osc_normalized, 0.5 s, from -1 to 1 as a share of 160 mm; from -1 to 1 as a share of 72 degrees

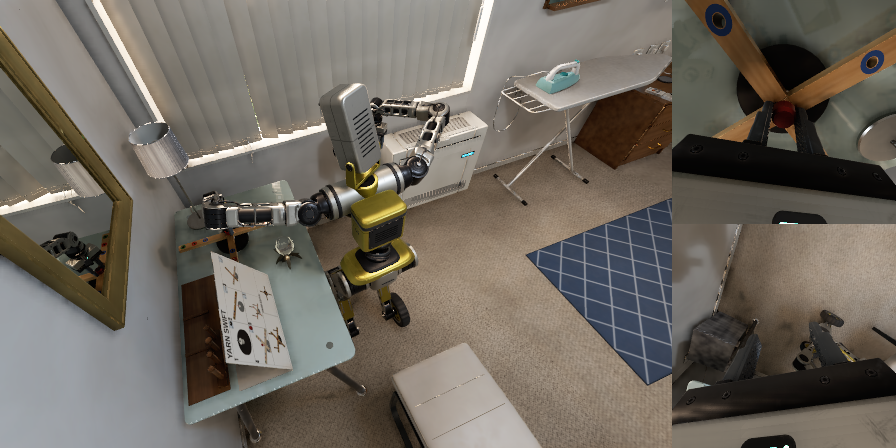R 460 -283 951, 0 0 -100, -79 -62 0, 64. L 374 529 827, 0 0 -100, 77 64 0, 29. Base. Camera -714 399 1947, 61 -22 -76, -42 -90 -7

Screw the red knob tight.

[0.000, 0.000, 0.000, 0.000, 0.000, 0.000, -0.16, 0.003, 0.002, -0.001, 0.002, 0.006, -0.820, 1.00, 0.000, 0.000, 0.000]
